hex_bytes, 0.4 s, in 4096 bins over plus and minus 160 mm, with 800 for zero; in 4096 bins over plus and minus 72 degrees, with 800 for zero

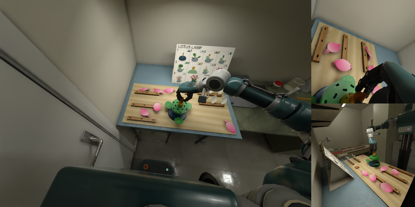R 156 498 343, 2 100 0, -84 1 55, 12, tips 15 33 124, 25 60 125, 5 59 125, -10 43 56, -22 42 51. Base. Head 7 58. Camera 685, 0 85 53, 100 0 0

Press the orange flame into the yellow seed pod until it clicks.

7FE800847800800800FF7800800800800800800802810815800800800800800800800800800800800
